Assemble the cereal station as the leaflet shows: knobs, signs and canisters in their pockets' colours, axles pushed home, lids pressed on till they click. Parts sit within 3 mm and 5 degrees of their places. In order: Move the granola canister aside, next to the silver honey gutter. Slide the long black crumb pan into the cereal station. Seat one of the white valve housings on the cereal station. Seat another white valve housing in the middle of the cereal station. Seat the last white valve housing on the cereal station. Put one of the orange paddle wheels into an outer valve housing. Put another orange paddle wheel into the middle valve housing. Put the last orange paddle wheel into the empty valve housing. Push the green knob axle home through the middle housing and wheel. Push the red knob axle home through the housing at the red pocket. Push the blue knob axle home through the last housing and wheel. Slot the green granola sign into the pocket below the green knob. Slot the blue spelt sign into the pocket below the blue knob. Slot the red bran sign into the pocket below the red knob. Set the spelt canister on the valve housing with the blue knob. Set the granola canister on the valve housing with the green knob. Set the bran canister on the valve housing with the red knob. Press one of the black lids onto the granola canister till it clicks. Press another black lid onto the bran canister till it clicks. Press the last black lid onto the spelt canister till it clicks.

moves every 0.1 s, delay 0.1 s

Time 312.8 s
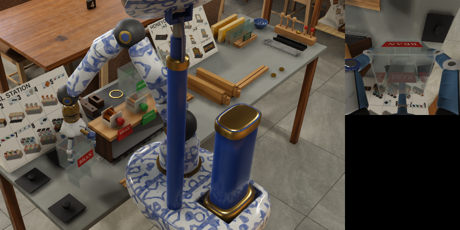C538 R414795563500600500408500461109t500436647i553532647m447530647e470672564

Ri465477495
Rm535482496
hold
hold
hold
Ri465476494m535483495
R501500499
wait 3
R500488500
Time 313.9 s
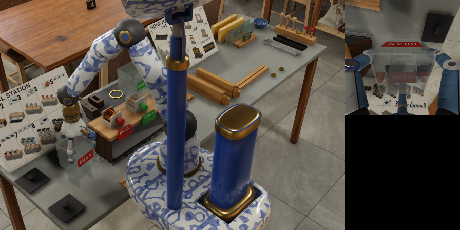C538 R414795563500600500408500461109t500436647i553532646m447530647e470672564

R500475500
R502461502i466476494m534484495
R503450505
R505442512
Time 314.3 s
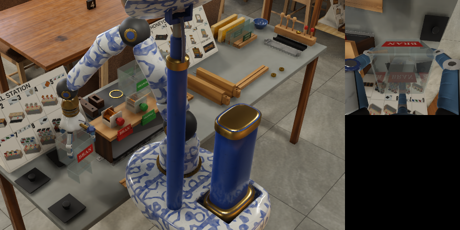C538 R414783564500600500408500461109t500436647i554532646m448531647e479666560

R509439518500501499500
R513440526500504499500
R516445532500508500500
R520449539500507500500
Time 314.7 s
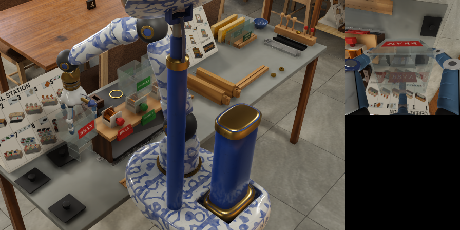C538 R418758572500600500407500464109t500436647i555531646m448531647e491660552

R524454542500505499500
R528460545
R531467547
R532478546
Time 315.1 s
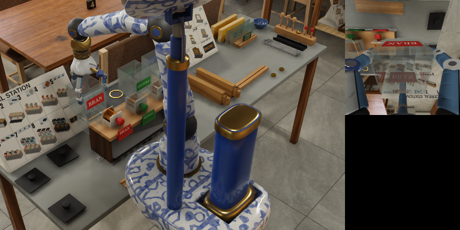C538 R428739591499600500405499470109t500436647i555531646m448531647e498659550

R531489541
R526498533
R521503525
R514509515
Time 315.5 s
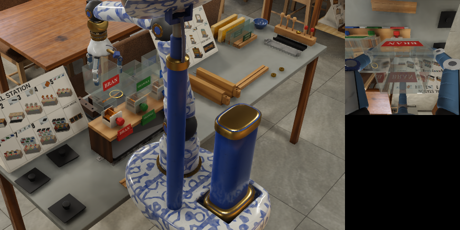C538 R440736607499600500405499470109t500436647i555531646m448531647e499659552

R507512507501500500500
R502508502
hold
R500499500
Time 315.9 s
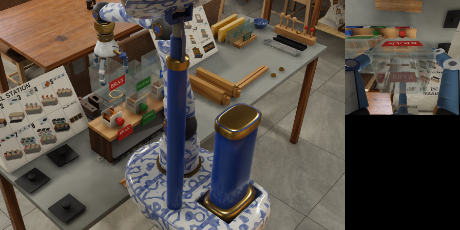C538 R442740610499600501405500470109t500436647i555531646m448531647e499659553

hold
hold
R500501500500501500500
R500502500
R500503500500501500500
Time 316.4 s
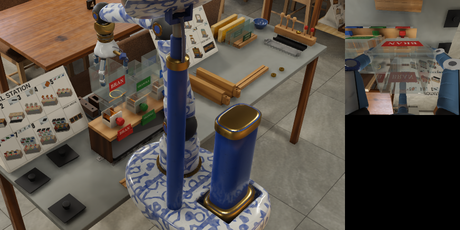C538 R442740610499600501404500471109t500436647i555531646m448531647e499659553

R500503500500501500500t501525500m532483496
R500503500
R500504500
R500505500
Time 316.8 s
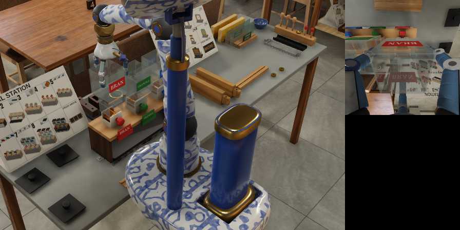C538 R442742610499600501404500472109t500436647i555531646m448531647e499659554

R500505500
R500504500
R500504500
R500505500
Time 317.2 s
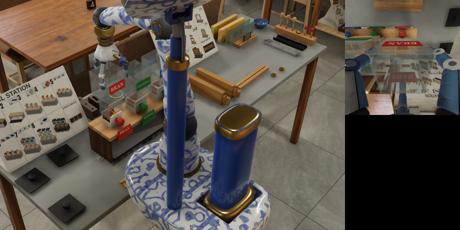C538 R442744610500600501404500472109t500436647i555531646m448531647e499659554

R500505500
R500505500t501526499i464477494m531483496
R500504500t501526499
R500504500t501526499
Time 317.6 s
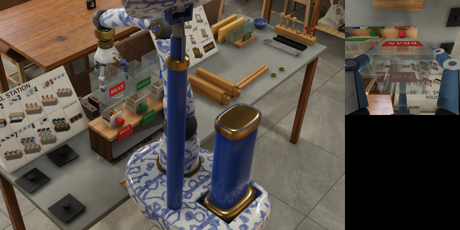C538 R442747610500600501404500472109t500436647i554531646m448530647e498659555

R500504500t501525499
R500505500t501525500m531484497
R500505500t501525500
R501505500t501525500m530484497
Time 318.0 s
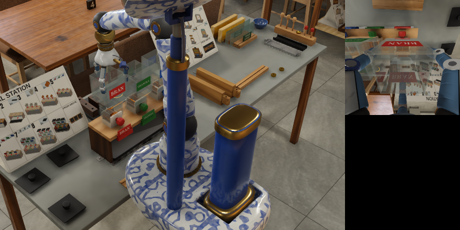C538 R442749610500600501404500472109t500436647i554531646m448530647e498660556

R501504500t501525499i464477494
R500504500t501525499
R500505500t501525499
R500505500t501525500i463476494
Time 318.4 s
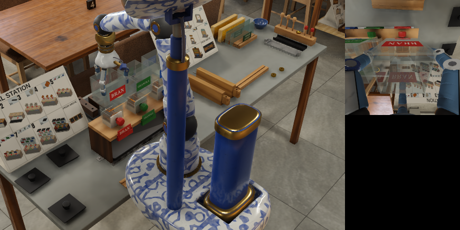C538 R442752610500600501404500472109t500436647i554532646m448530647e498660557

R500504500t501525500e502501505
R500504499t501525499i464477494
R500505500t501525499
R500505500t501525500m530485497
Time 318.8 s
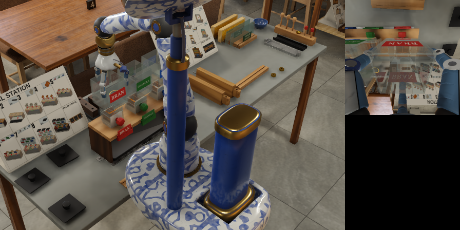C538 R442754610499600501404500472109t500436647i554532646m448530647e498660558

R500504500t501525500i463476494
R501504500t501525500
R500505500t501525500i464476494
R500505500t501525500
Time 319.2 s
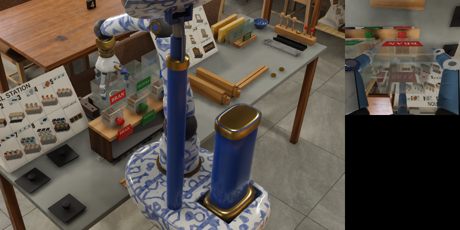C538 R442756610500600501404500472109t500436647i554532646m448530647e498660559

R500504500t502525500
R500502500t502525500
Rt502525500i463476494m529486497
Rt502525500
R500499500t502525500
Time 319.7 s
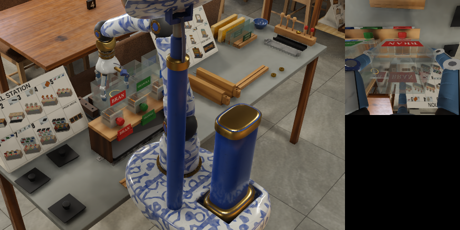C538 R442757610499600501404500472109t500436647i554532646m448530647e498661560

Rt502525500
Rt502525499i464476494
Rt502525499
Rt502525499
Rt502525499
R500500500t501514501i480487500m516492500
Rt500501500i498499500m502499500
Rt500499500i501500500m499500500
Rt500498500i501500500m499501500
Rt500498500i501500500m498501500
Rt500498500i501501500m498501500
Rt500493500i506503500m493504500
Rm493504500
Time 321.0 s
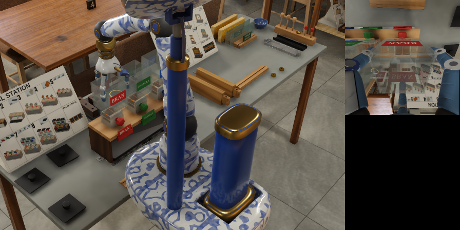C538 R442757610499600501404500472116t500432646i557533646m445532647e498661559

Ri504502500
Rt500501500
hold
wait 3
R500492500
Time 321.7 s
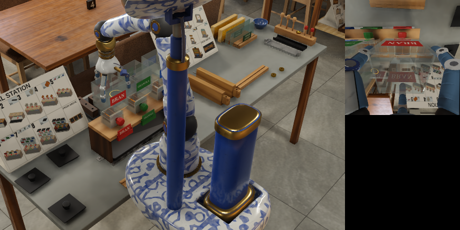C538 R442757610499600501404500472127t500428646i562536646m439536647e498661559

R500483499
R500476499
R500472500
R500474501
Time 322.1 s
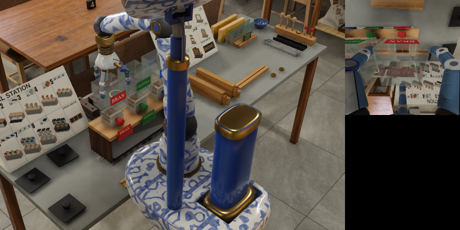C538 R442750610499600501404500472127t500428646i562536646m439536647e499659556

R501479500
R501488500
hold
hold
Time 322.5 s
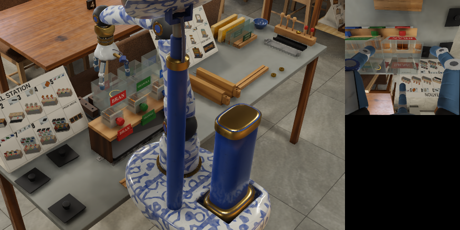C538 R442742610499600501404500472127t500428646i562536646m439536647e500659554

hold
R496497491t500504500i497498500m502499500
R491494481t500509500i492495500m506496500
R486495469t500512500i489493500m510494500
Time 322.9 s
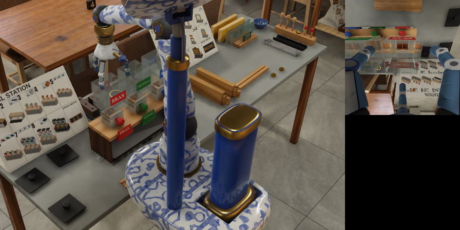C538 R441741608499600501404500472124t500430646i560535646m439535647e500659552

R482500460t500510500i489493500m510494500
R478507452500497500500t500506500i489494500m510494500
R475513448499493500500t500504500i489494500m510494500
R475519447499485500500t500504500i489494500m510494500
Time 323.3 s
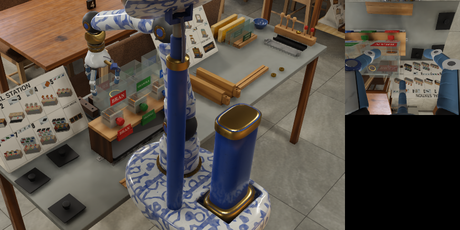C538 R433743590500600501405500469097t500442647i547527646m451528647e500658546

R475524449499478500500t500506500i489494500m510494500
R476528451499472500500t500508500i489494500m510494500
R476531452499468500500t500509500i490494500m510494500
R477533454499467501500t500510500i490494500m511494500
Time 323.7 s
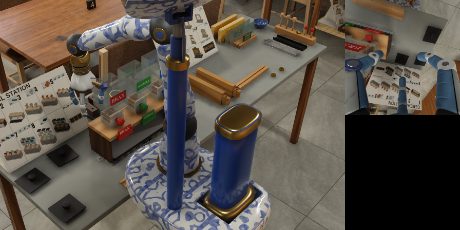C538 R423753568500600501421501439074t500449647i535520646m463521647e495659548

R478536455499465501500t500512500i496498500m510494500
R479538457500464501500t500512500i496498500m505497499
R478539457500464501500t500512500i497499500m504498500
R478540458499464501500t500502500i496497500m505497499
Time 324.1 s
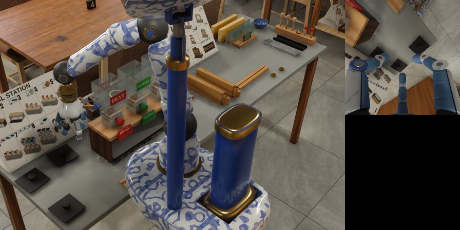C538 R415769549500600501461501408052t500463647i528516646m473516647e482663555

R479542460499466500500t500508497i486492495m514492495
R482546465500468501500t500503500i500499500m501500500
R484551470500470501500t500507499i495497499m505497499
R488553478500475501500t500500502i506504503m493504503
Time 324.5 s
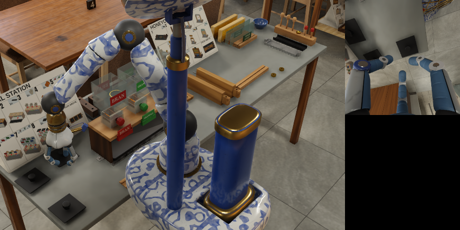C538 R407788532500600500509500400036t500470645i521512645m480512645e462675558

R492552486500482500500
R496546492500490501500m495503501e470528500
R498539496500496501500
R499529500
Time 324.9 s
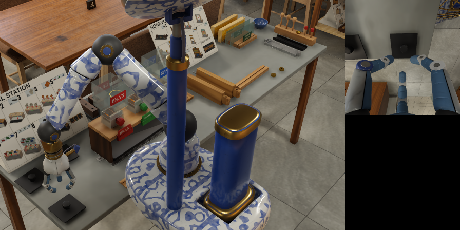C538 R405809526501600500531500405043t500470647i525515647m475515647e449687558

R499521501
R500512501
R500504501
hold
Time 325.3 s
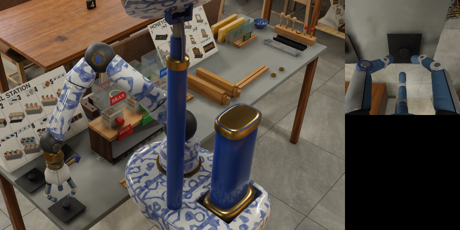C538 R404816526500600500531500405044t500470647i525515647m474515646e446690557

hold
R503510500
R506520500
R506526501
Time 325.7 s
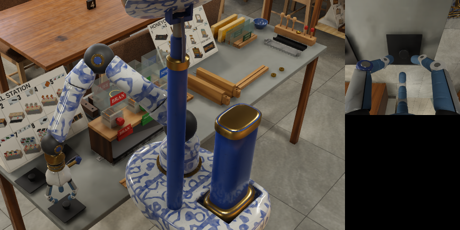C538 R406821526500600500531500405044t500470647i525515647m474515646e444692556

R505526501500501500500
R503523500
R501519500
R500511500
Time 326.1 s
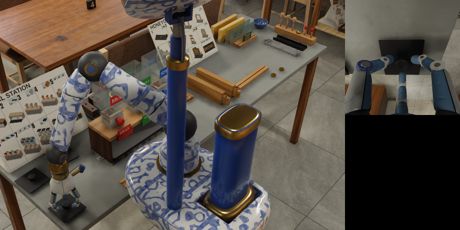C538 R407830526500600500530500405044t500470647i525515647m474515646e439698554

hold
hold
Ri501500500
Rt500504500i497498500m502499500
Rt500509500i492495500m507496500
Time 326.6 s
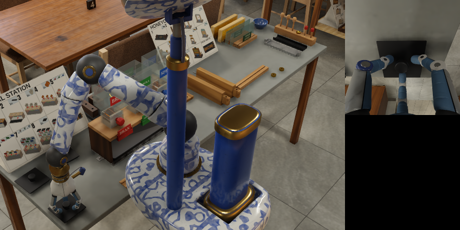C538 R407832526500600500530500405043t500470647i525515647m474515646e439698554

Rt500507500i495497500m505497500
Rt500507497i491495496m509495497
Rt500516493i481489490m519489491
Rt500523488i472484482m527484483
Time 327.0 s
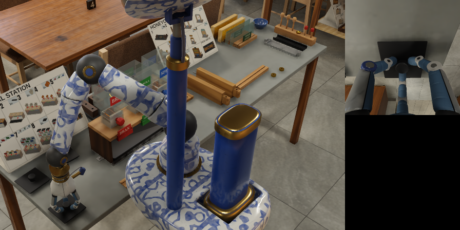C538 R407832526500600500530500405025t500479645i517510645m482510645e439698554

Rt500522489m526485483
hold
hold
R500489500i476485484
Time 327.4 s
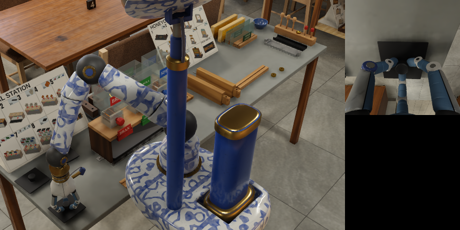C538 R407832526500600500530500405023t500480645i516510645m483510645e439698554

R500477500
R501464501
R501454503500502500500
R503446505500507500500
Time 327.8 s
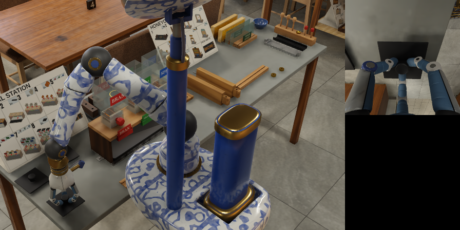C538 R407818527499600500529500404023t500481645i516510645m483510645e446689556

R505441507500513499500
R508440511500518499500
R510440515500520499500
R513443519499522499500
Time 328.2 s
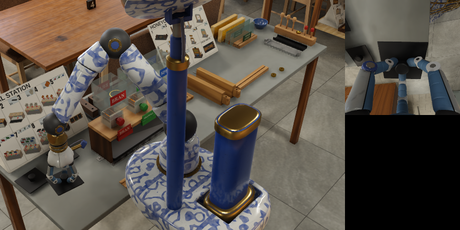C538 R410792531499600501506501400023t500481645i516510645m483510645e464673558

R516445524499524499500
R519448529500525499500
R522451533501526499500
R523454536501527499500
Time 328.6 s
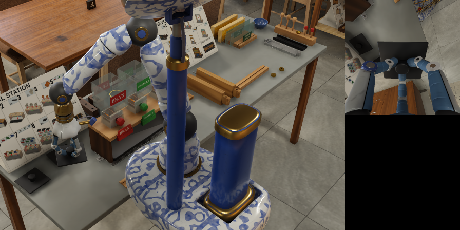C538 R417770543499600501470501405023t500481645i516510645m483510645e485662552

R524457538501527498500
R525459540501527498500
R526460541501527499500
R527462544501526500500i476484484m526486484
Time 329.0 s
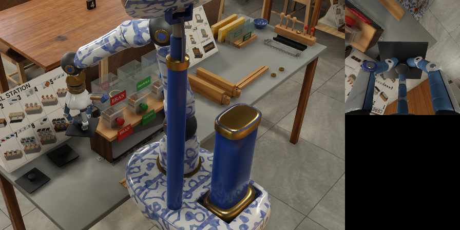C538 R427752560501600502436502423023t500481645i516510645m483510645e500657541

R527466545501525500500
R528470547500524499500
R529472549500523499500
R529476551501521500500
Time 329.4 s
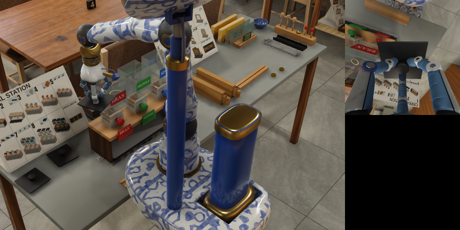C538 R438739579501600502414502450023t500480645i516510645m483510645e505657536

R530480553501519500500
R530485554500514499500
R530489555500509499500
R531494555
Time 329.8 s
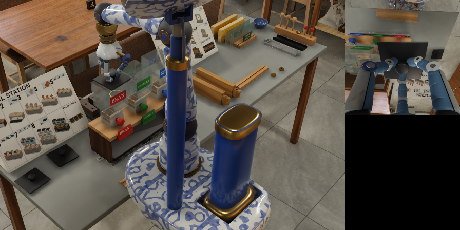C538 R450732602501600501405501469023t500480645i516510645m483510645e504657542

R530498554501502500500
R528502552
R526505548
R522506540501500499500
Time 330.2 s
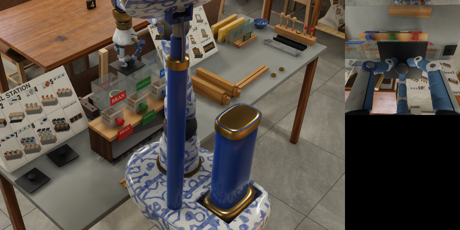C538 R461733624501600501404501471023t500480645i516510645m483510645e503659554

R517507531
R510511519
R505513510
R501508504
